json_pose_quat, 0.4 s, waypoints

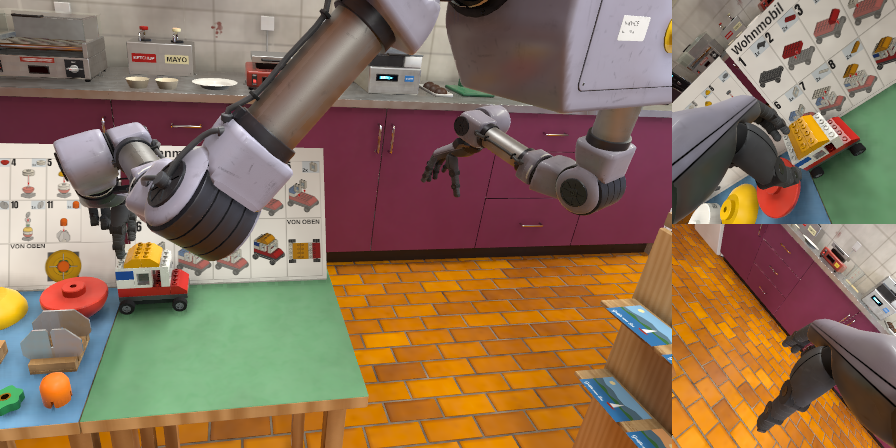R 491 -317 149, 0 0 -100, 100 0 0, 96, tips 15 -12 123, 26 105 124, 5 106 125, -16 106 122, -40 102 103. L 472 481 152, 0 0 -100, -94 33 0, 51, tips 15 -14 124, 24 -81 127, 5 -79 126, -11 -40 66, -27 -37 60. Base. Camera -393 584 597, 76 -49 -43, -52 -85 7
{"right": {"position": [0.491, -0.317, 0.149], "rotation": [0.000, 0.707, 0.707, 0.000], "gripper": 0.096, "thumb": [0.015, -0.012, 0.123], "index": [0.026, 0.105, 0.124], "middle": [0.005, 0.106, 0.125], "ring": [-0.016, 0.106, 0.122], "little": [-0.040, 0.102, 0.103]}, "left": {"position": [0.472, 0.481, 0.152], "rotation": [0.002, -0.579, 0.815, 0.000], "gripper": 0.051, "thumb": [0.015, -0.014, 0.124], "index": [0.024, -0.081, 0.127], "middle": [0.005, -0.079, 0.126], "ring": [-0.011, -0.040, 0.066], "little": [-0.027, -0.037, 0.060]}, "base": [0.000, 0.000, 0.000]}

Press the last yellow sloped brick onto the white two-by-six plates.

{"right": {"position": [0.491, -0.317, 0.148]}, "left": {"position": [0.471, 0.482, 0.212], "rotation": [-0.015, -0.580, 0.814, 0.019], "index": [0.024, -0.079, 0.125]}}
